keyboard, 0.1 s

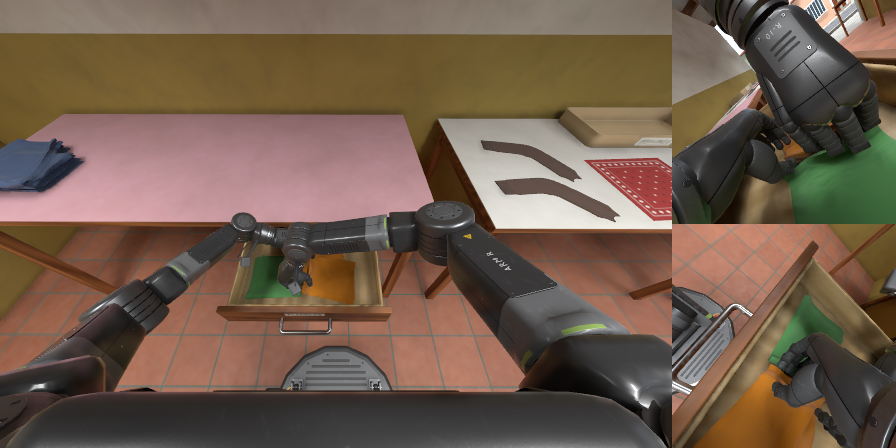R -97 659 268, 41 91 0, -91 41 0, 22, tips 15 29 124, 21 65 126, 4 66 125, -13 65 122, -28 67 109. L -96 660 370, 40 91 0, -91 40 0, 21, tips 15 -29 124, 21 -65 125, 4 -65 125, -13 -65 121, -28 -67 109. Base. Head 0 52. Camera 1413, 0 80 61, 100 0 0

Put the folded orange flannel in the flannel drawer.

R> a4 r6 x1 L> a4 r6
